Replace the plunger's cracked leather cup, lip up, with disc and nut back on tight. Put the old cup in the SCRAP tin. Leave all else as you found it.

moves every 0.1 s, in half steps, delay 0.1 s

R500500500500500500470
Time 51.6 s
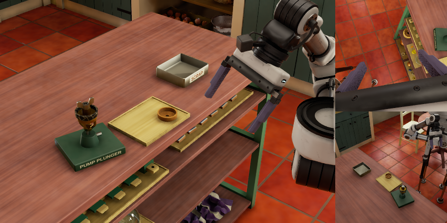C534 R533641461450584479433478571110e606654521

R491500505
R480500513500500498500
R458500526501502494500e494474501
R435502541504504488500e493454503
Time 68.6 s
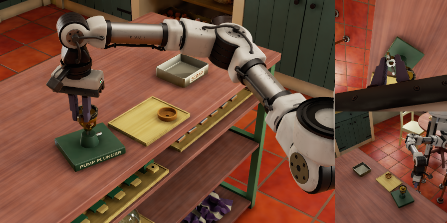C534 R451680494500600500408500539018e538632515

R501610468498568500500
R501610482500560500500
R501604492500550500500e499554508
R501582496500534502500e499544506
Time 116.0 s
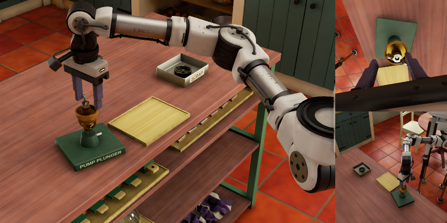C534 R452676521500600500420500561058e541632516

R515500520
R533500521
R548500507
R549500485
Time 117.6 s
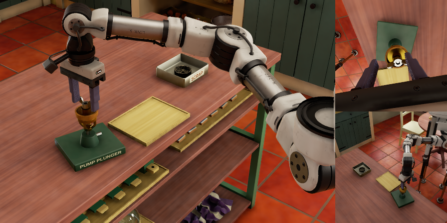C534 R453676522500600500420500561057e542632516

R555500510
R551500483
R540500463
R519500450
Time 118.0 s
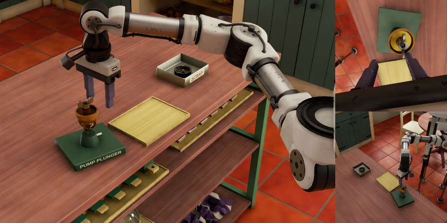C534 R462676520500600500421499561058e551631520

R496500445
R470500453
R454502467
R447500492
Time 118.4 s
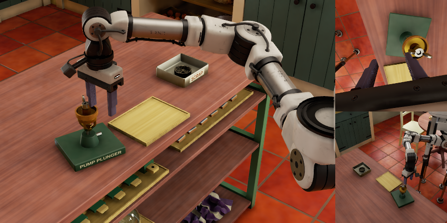C534 R458676512500600500421500561057e547631518

R449500517
R464500539
R481500548
R500500544
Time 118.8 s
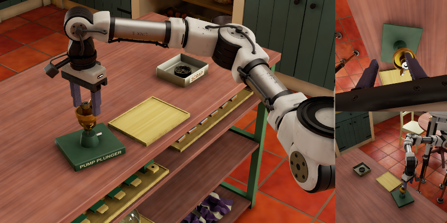C534 R451676516500600500421500561057e540631515

R511500534
R509492520
R503482507500496500500
R498476498500478500500
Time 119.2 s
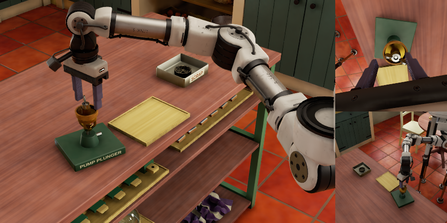C534 R452675522500600500420500561058e541631516

R498480498502456500500
R493486503502436500500
R489492506502424500500
R489506506500418500500
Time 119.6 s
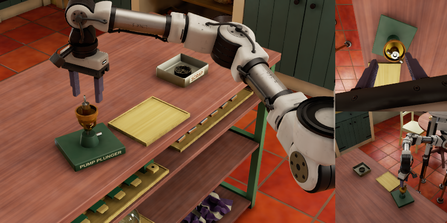C534 R451671522500600500403500524058e539630515

R493516505500418500500
R498522502500434500500
R498522500502452500500
R500528500502474500500
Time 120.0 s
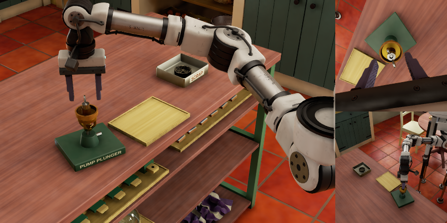C534 R450675522500600500403500477058e538633515

R500532502
R500524500
hold
hold
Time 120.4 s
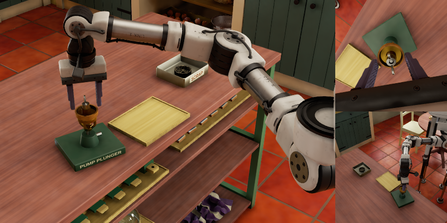C534 R450680522500600500404500473058e539635516

hold
R500500502500500500460
R500500500500500500460
R500500500500500500460
hold
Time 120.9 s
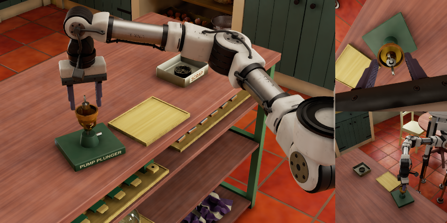C534 R450680522500600500404500473035e539635516

R500500500500500500460
R500500500500500500473
hold
hold
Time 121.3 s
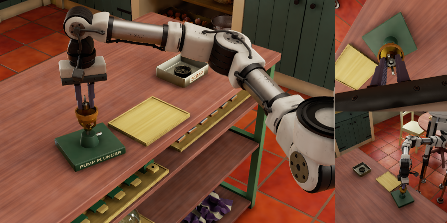C534 R450680523500600500404500473018e539635516

hold
hold
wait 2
R502500500498530500500
R502500500498562500500
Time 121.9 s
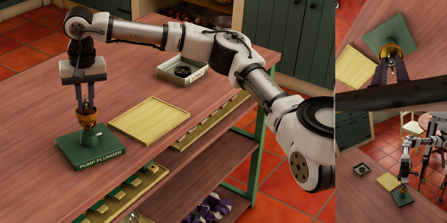C534 R450680523500600500402500479018e539635516

R502500500498590500500
R502500500498604500500
R502500500498614500500
R502500500498616502500
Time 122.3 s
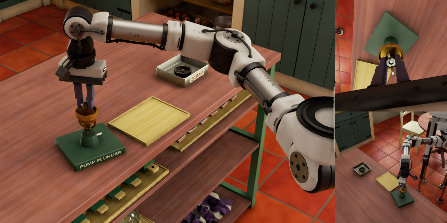C534 R450680523500600501411500546018e539633516

R502500498498616502500e504498501
R502500498498616502500
R502500498498616502500
R502500498498616502500
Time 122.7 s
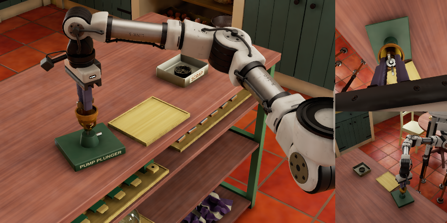C534 R450680523500600501461499592018e539632515

R502500498498618502500
R502500498498614502500
R502500498498600502500
R502500498498586502500
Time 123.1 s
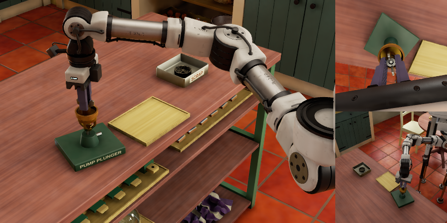C534 R450680523500600501545499589018e539630515

R503500496498578500500
R503500496498576500500
R503500496498576502500e502500502
R503500496498574502500
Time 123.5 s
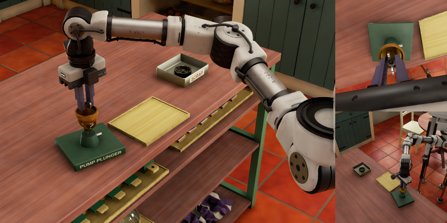C534 R450680523500600501584499555018e540629515

R503500496498558500500
R500500498498540500500
R500500498498522500500
hold
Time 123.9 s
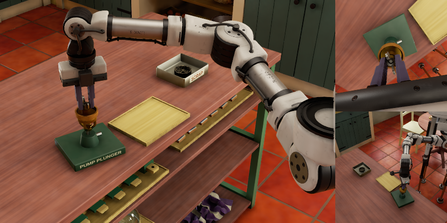C534 R450680522500600501595500530018e540629515

hold
R500500500498504500540
R500500500498504500540
R500500500500504500540
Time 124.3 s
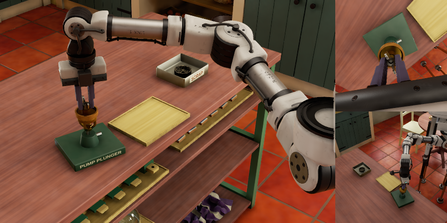C534 R450680522500600500596500528031e539629515

R500500500500504500537
hold
hold
R500498500
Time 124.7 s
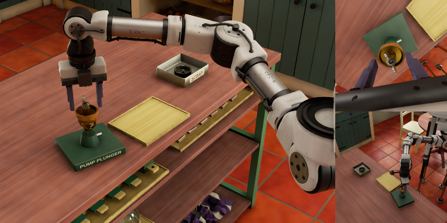C534 R450680522500600500596500527060e540629515

R500486500
R500472500
R500456498500496502500
R503448496501492504500
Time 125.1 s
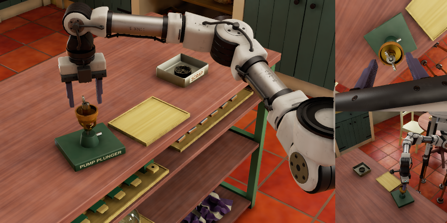C534 R450675522500600500596500528060e539626514

R509442495507484509500
R515440492510476512500
R522444485512470514500
R529454480514468514500
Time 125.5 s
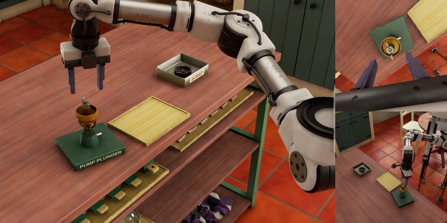C534 R453663521492600506591505542060e546620515

R536464477516468514500
R540470473516468512500
R545478470515470510500e560512521
R547482468515472510500e555524522
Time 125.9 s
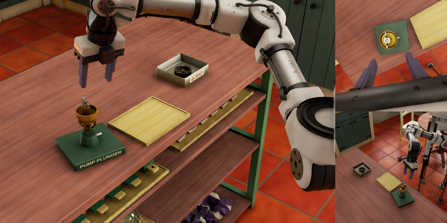C534 R460656515481597514578507562060e559618517

R540488475511478508500
R531492482507486505500
R516496490504494503500
hold
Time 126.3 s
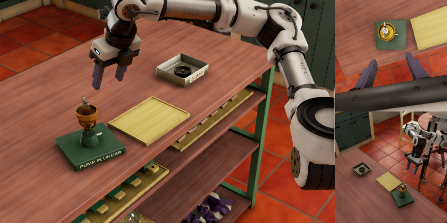C534 R467654511474595517571506571060e567620520

R500500500
hold
hold
hold
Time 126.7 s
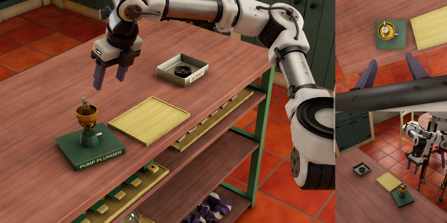C534 R467654511474595518571506571060e567620520

hold
hold
hold
hold
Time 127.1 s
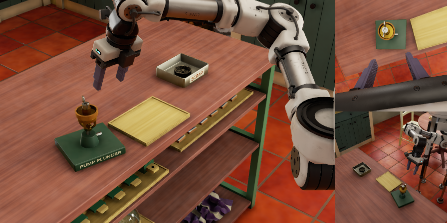C534 R467654511474595517571506571060e567620520

done
